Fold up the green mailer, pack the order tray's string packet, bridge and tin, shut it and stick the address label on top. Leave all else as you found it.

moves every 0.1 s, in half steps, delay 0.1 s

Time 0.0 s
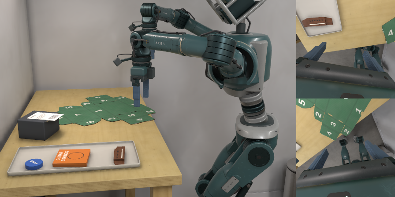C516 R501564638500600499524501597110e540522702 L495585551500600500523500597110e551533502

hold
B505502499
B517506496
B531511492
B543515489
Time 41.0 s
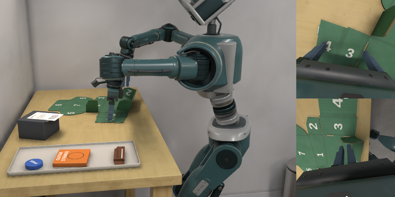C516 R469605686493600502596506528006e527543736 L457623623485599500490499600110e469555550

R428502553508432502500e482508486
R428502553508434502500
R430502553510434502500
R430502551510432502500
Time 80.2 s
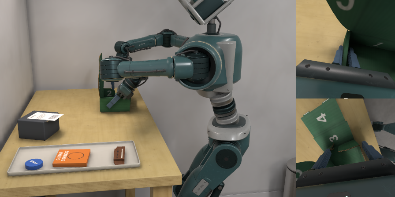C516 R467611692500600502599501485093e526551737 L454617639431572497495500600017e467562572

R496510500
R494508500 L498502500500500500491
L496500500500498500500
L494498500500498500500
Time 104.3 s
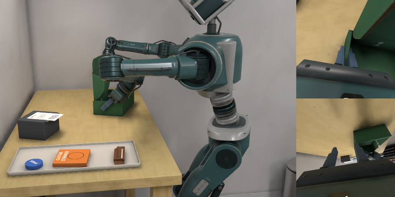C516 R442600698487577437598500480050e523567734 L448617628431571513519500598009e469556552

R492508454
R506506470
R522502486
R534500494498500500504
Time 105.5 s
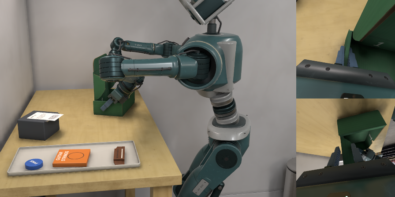C516 R452597678487577437598500480029e529568739 L449617628431571515520499598009e469556551

R474490472
R480492478498500500490
R488494488
hold
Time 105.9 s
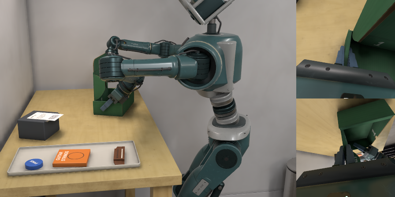C516 R448596673487577437598500480006e524567735 L448617628431571514519499598009e469556551

R494500494
R496500496
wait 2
R492498496498494500514 L498512502496494498531
R490498502498490500524 L498500502496490498500
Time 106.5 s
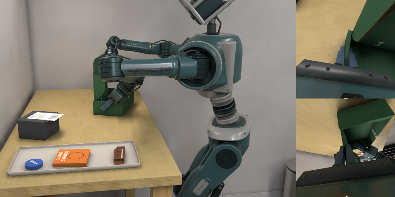C516 R448595673488577437598500480006e524567735 L448617628431571514519498598009e469557551

R496500528500494500500 L506476500496490496500
R508500556 L520446496498496496500
R511498568 L540432492498500492500
R514500564502496502540 L548430480498498486540
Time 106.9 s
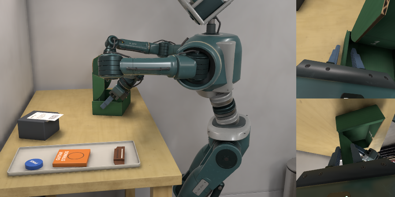C516 R448595679490577437599500485030e524566735 L450612628432573510514500599038e469554553

R522506546512474512540 L522440442496494476540
R530510526522450524540 L493454402496492466540
R534510516526440528540 L479470380498492464540
R536510516528438528540 L477480378498492466540
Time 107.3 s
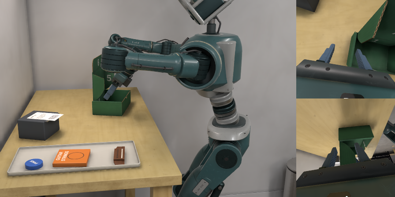C516 R452596690494581442599510505057e528566738 L455599616446584506511500599067e474546539

R534510520528438528540 L479492378498494474534
R534510520528438528535 L479504376498494480500
R532510516526438530500 L481510374496496482500
R530512514526440530500 L481510376496496484500
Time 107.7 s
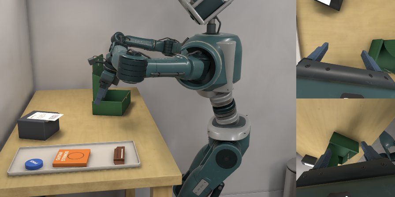C516 R460598694498591459581525553093e530564741 L451596589464593504506498600103e490549514

R528516508528440528500 L479510378498496484500
R524516498528438528500 L479510376498496482500
R518516488526438528500e514494510 L479510376498496482500
R516518484524444526500 L481508378498496484500
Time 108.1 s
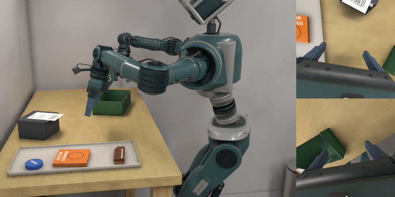C516 R466601695492597477542525588110e535564744 L446598561476597503503498600110e506554502

R510510490516466516500 L481508376496496484500
L479508376496496484500
L479508378498496482500
L481512382498496484500
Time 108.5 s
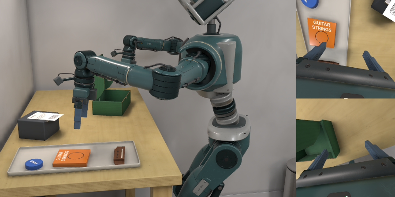C516 R468604693484598486513517598110e537563745 L442600534488599501500499600110e513557498

L483536398498496486500
L487556422496498490500
L492542458496500494500
L496514488
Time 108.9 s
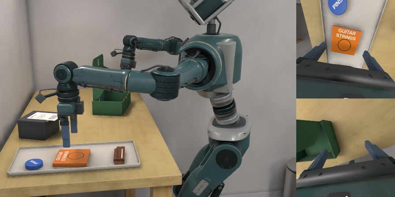C516 R468604693484598485514517598110e537563745 L438607511499600501497499600110e512557499

hold
hold
hold
hold
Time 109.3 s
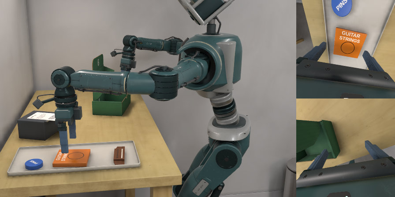C516 R468604693484598485514517598110e537563745 L438609509500600500497500600110e512557499

hold
L498500502
hold
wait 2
R488520506500496500500 L504528516488498500500
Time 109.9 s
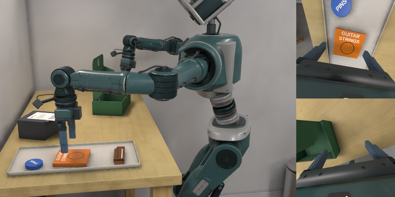C516 R468604693484598485514517598110e537563745 L438609510500600500497500600110e512557499

R476538512500494502500 L506552528476494500500
R482542508 L504548520482496500500
R494532502500498500500 L500532504
R500516500 L502518492
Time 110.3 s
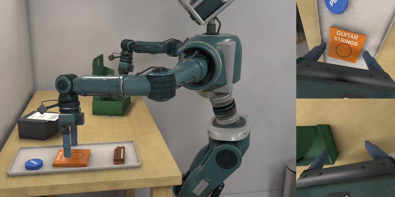C516 R465610695484598485511517598110e536566744 L438617514500599488495512599110e510558500

L500508488
R502512502 L500504492506500500500
L500506498512500500500
L498512500514500500500
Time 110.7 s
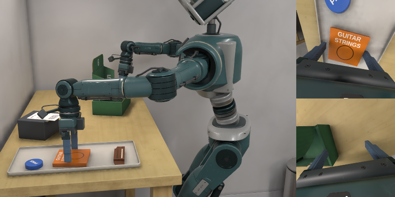C516 R465611694484597483510519598110e537566745 L439620512500599490495510599110e511558500

L498514502516500500491
L500510504
L500506504
hold
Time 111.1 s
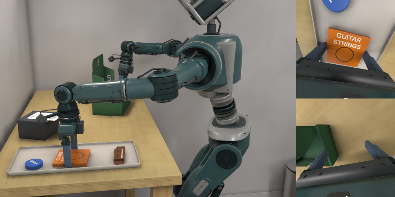C516 R465611694483597483510519598110e537567745 L438622512500600500495500600105e512559499

hold
L500504502500500500497
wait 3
L500456506
R502510502504500498500 L502412518
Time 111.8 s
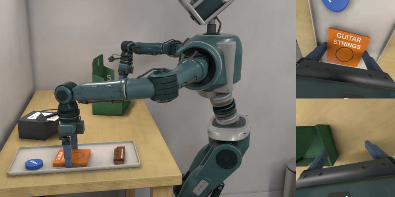C516 R465611694483597483511519598110e537567745 L439622512500600499495500600103e512559499

R502510502 L514422552500502500500
L525460588500504500500
L531482606500504500500
L533488612500504500500
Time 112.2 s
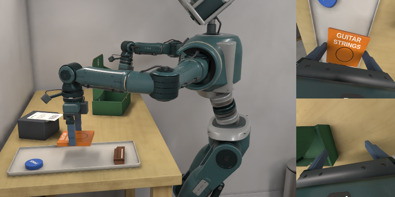C516 R465611695483597483511519598110e537567745 L442608523499600500496500600103e512557499

L533488612500506500500
L533490612
L533490610502504498500e462490524
L531490610502506500500e456484530
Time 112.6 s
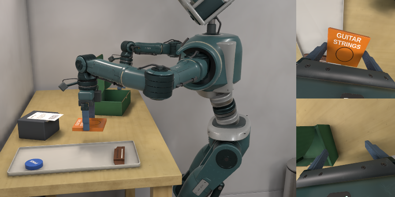C516 R465611694483597483511519598110e537567745 L449605548499600499500501600103e507557501

L531490610502506500500
L533490610
L533488612500504500500
L531488612500506500500
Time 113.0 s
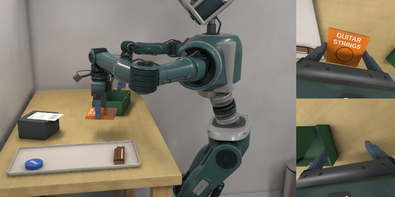C516 R465611694484597483511519598110e537566745 L457603572500600500503500600103e496554509

L531490610502506500500
L531490610502504500500e439482578
L527492612502504500500e441478590
L519496614
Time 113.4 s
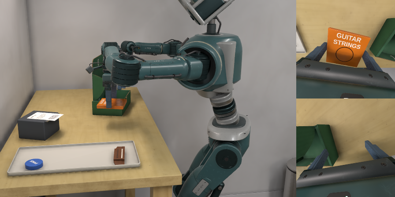C516 R465611694483597483511519598110e537567745 L464600597500600500507500600103e481552525

L515500614500502500500
L513500614500504500500
L513500616
L511502614502502500500
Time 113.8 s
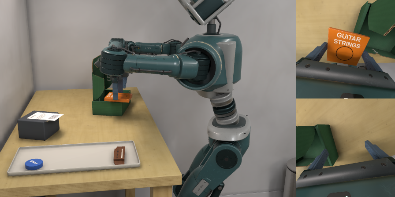C516 R465611694484597483511519598110e537567745 L468599622499600499510501600103e470549548

L503502612502502500500e489492608
L487504606502502500500
L449512582
L418522549500502500500
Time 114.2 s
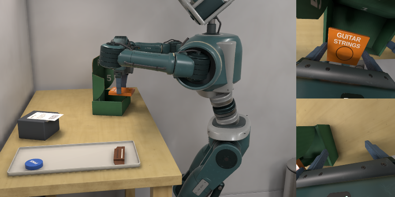C516 R465611694483597483511519598110e537566745 L469600647500600500511500599103e467548573

L436528522
L476534504
L494546498
L496556498
